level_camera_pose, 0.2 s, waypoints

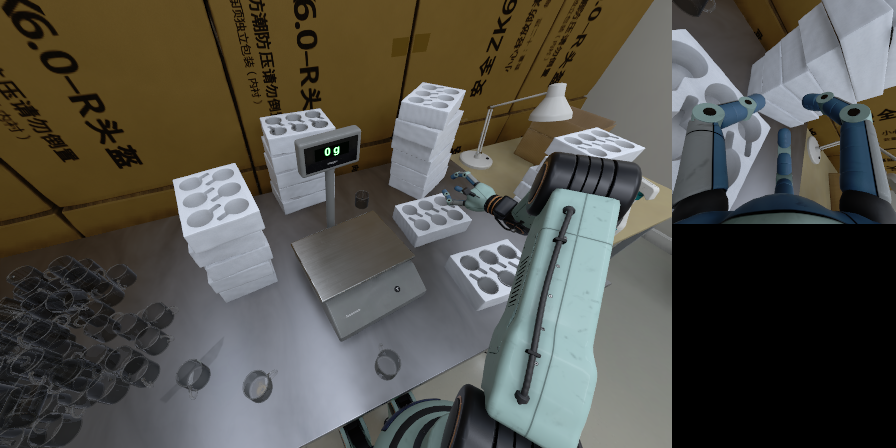R 412 552 697, -41 25 87, 76 -43 48, 49, tips 0 -33 146, 28 16 146, -28 17 146. Base. Head -22 47. Camera 1505, 0 73 68, 100 0 0
R603638424459525587576457548049t500500500i500500500m500500500 B500500500 E500500

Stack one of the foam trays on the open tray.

R598641424463553576555446564050t500500501i501500501m500500501
